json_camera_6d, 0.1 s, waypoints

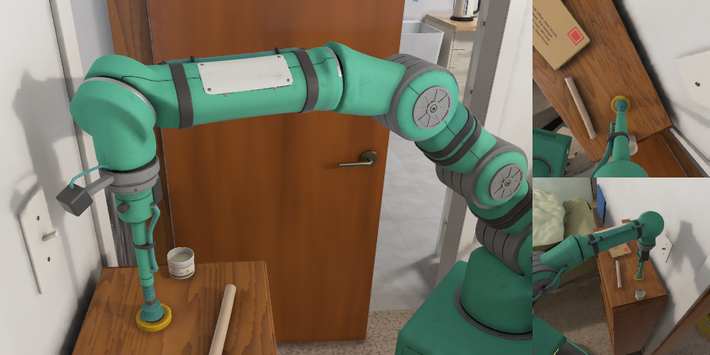R -160 190 677, 1 89 45, -97 -11 23, 40. Camera 488, -1 -89 -46
{"arm": {"position": [-0.160, 0.190, 0.677], "rotation": [-0.255, 0.441, -0.860, -0.967, -0.106, 0.232], "gripper": 0.040}}

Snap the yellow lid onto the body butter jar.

{"arm": {"position": [-0.158, 0.194, 0.680], "rotation": [-0.255, 0.434, -0.864, -0.967, -0.114, 0.228], "gripper": 0.000}}
